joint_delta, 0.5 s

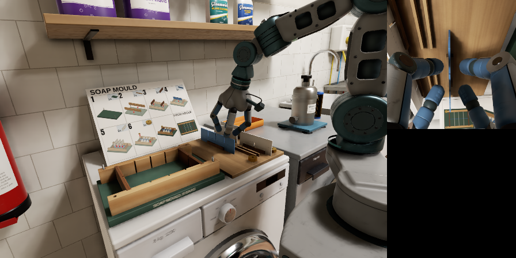R joints 59 -81 -7 124 7 45 -24, 485 -41 98, 31 3 -95, 72 64 25, 37, tips 0 -28 158, 28 0 157, 0 28 158, -28 0 158. Torso joints 521. Base. Camera 7 466 327, 76 -57 -30, -61 -79 -7

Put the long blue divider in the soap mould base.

R500500508511502483502498t500503500i497500500m500497500r503500500 B500500500
